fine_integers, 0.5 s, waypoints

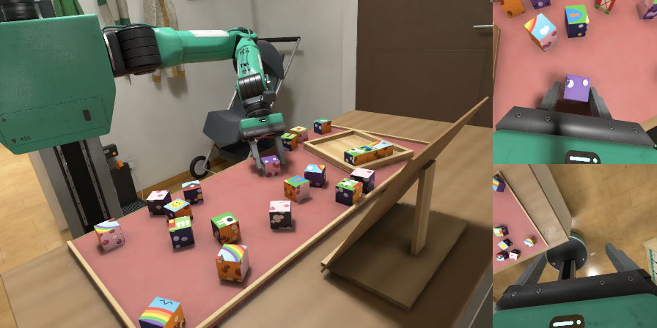R 514 -199 331, 0 0 -100, 0 -100 0, 110. L 396 454 35, 56 -15 -82, -27 -96 -1, 52. Base. Camera 1077 73 385, -83 38 -41, 46 88 -11
51388,-19883,33065,31396,-16,-20,11000,39595,45406,3492,28992,-3978,9227,5198,0,0,0

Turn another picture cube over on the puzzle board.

51494,-19875,33021,31406,-13,-18,11000,40683,45269,4461,31206,-4214,93,5197,2,-2,5
